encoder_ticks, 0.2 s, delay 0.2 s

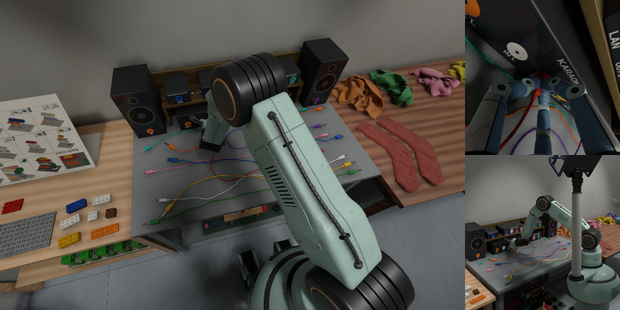R joints -19 49 102 41 -43 42, 642 118 50, 83 -17 -53, 8 -90 42, 3, tips 0 -12 145, 3 2 144, -10 8 146. Torso joints 260. Base. Head -15 58. Camera 39 192 714, 51 -14 -85, -26 -97 0
1837,2607,3212,2518,1564,2527,3,0,-12,145,3,2,144,-10,8,146,260,0,0,2048,1877,2708

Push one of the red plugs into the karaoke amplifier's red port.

1842,2620,3184,2524,1577,2514,3,0,4,136,-10,-7,135,9,-6,132,260,0,0,2048,1879,2707
